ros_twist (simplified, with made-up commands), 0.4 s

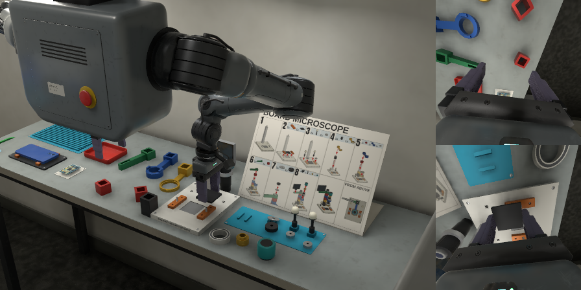R 348 -41 69, 1 0 -100, -100 -1 -1, 57. L 315 326 139, 0 0 -100, -100 3 0, 94. Base. Camera -789 -844 914, 74 50 -44, 55 -83 -2

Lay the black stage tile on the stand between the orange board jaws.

right_twist: {linear: {x: -0.051, y: 0.101, z: -0.070}, angular: {x: -0.01, y: 0.00, z: -0.02}}
right_gripper: {position: 0.047}
left_twist: {linear: {x: 0.000, y: 0.000, z: 0.000}, angular: {x: 0.00, y: 0.00, z: 0.00}}
left_gripper: {position: 0.094}
cmd_vel: {linear: {x: 0.000, y: 0.000}, angular: {z: 0.000}}
